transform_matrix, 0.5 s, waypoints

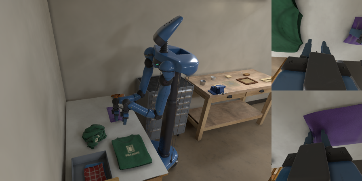R 469 -77 19, 0 1 -100, 7 -100 -1, 30. L 417 125 126, 7 -2 -100, 1 -100 2, 35. Base. Camera 666 1447 1206, -23 -85 -48, -97 24 3
right matrix: 0.998 0.070 -0.001 0.469 0.070 -0.998 0.008 -0.077 0.000 -0.008 -1.000 0.019; gripper: 0.030
left matrix: 0.997 0.006 0.073 0.417 0.007 -1.000 -0.022 0.125 0.073 0.022 -0.997 0.126; gripper: 0.035
base: 0.000 0.000 0.000

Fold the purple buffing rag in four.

right matrix: 0.997 0.078 0.003 0.467 0.078 -0.997 0.000 -0.068 0.003 0.001 -1.000 0.051; gripper: 0.056
